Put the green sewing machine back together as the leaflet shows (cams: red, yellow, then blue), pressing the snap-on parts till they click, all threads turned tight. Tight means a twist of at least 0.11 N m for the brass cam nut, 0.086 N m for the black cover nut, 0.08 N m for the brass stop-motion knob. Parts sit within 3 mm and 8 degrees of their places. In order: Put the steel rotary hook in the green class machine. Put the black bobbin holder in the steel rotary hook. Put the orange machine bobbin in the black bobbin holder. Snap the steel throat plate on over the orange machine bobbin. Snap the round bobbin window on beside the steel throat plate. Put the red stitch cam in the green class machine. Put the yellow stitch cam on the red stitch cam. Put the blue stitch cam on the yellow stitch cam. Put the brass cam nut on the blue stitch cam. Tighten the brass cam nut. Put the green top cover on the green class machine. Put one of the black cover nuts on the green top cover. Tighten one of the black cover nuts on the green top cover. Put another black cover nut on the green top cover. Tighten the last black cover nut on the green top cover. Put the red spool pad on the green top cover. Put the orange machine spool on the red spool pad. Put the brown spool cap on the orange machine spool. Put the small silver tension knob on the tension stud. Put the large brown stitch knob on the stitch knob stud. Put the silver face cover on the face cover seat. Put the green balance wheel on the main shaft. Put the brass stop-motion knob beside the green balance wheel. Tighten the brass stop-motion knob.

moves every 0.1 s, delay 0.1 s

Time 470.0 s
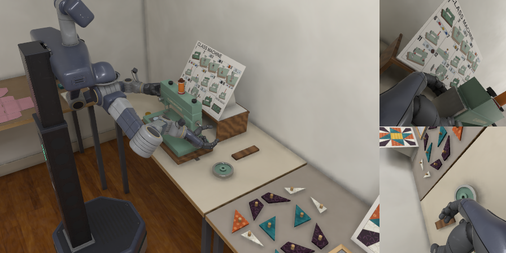C534 R527734577584501554538571440050t515514624i523580625m507580626r490540566l479539559e461687499 L465731670555500417417498445045t514484624i524423625m507423625r490457556l478459551e346739664

Lt501490499i499506499m499506499
Lt500501500i501500500m500499500
Lt500502500i500498500m500498500
Lt500503500i500498500m500498500
Lt500504500i500497500m500497500
Lt501509500i500492500m500492500r500502503l500500503
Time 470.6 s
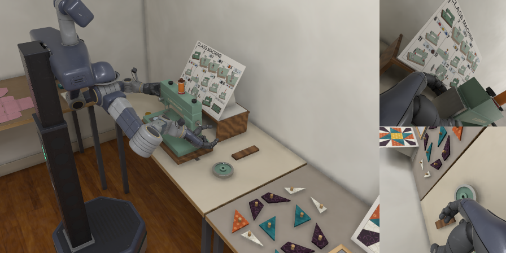C534 R527733577584501554538571440050t515514624i523580625m507580626r490540566l479539559e461687499 L464731671555500416416498445052t514486625i524419626m507419626r490457556l478459551e345739664

Lt501506500i500492500m499491500r500502506l500501503
L499500500t501503500i500497500m499496500r500501504l501502506
Lt500499500i500502500m499502500r500500502l500501503
Lr500500502l500500503
Lm500503500l500500502
